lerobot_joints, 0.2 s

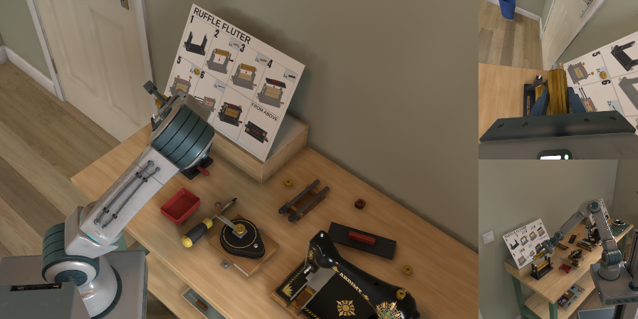R joints 83 41 63 122 1 -1 88, 576 -195 195, 75 14 -64, 56 -66 50, 37. Torso joints 562. Base. Camera -593 -313 1305, 66 -4 -75, -6 -100 0
{"j1.pos": 82.6, "j2.pos": 40.8, "j3.pos": 63.1, "j4.pos": 122.1, "j5.pos": 1.3, "j6.pos": -1.0, "j7.pos": 87.8, "grip.pos": 33, "t1.pos": 562.4, "forward.pos": 0.0, "left.pos": 0.0, "turn_left.pos": 0.0}

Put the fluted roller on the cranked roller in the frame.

{"j1.pos": 84.2, "j2.pos": 42.3, "j3.pos": 62.9, "j4.pos": 119.7, "j5.pos": -0.5, "j6.pos": 3.3, "j7.pos": 85.5, "grip.pos": 0, "t1.pos": 562.6, "forward.pos": -0.1, "left.pos": 0.0, "turn_left.pos": 0.0}
